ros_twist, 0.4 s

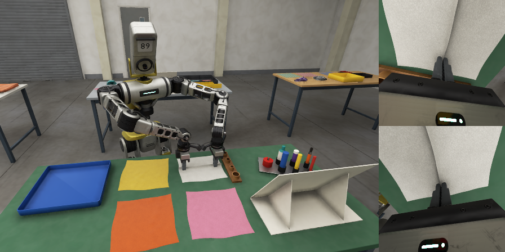R 401 51 13, 0 0 -100, 92 -39 0, 2. L 474 219 13, 0 0 -100, -92 39 -1, 2. Base. Camera 1196 -444 738, -75 50 -44, 55 84 1

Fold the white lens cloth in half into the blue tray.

right_twist: {linear: {x: 0.000, y: -0.001, z: 0.051}, angular: {x: 0.00, y: 0.00, z: 0.00}}
right_gripper: {position: 0.000}
left_twist: {linear: {x: 0.000, y: -0.001, z: 0.050}, angular: {x: 0.00, y: 0.00, z: 0.00}}
left_gripper: {position: 0.000}
cmd_vel: {linear: {x: 0.000, y: 0.000}, angular: {z: 0.000}}
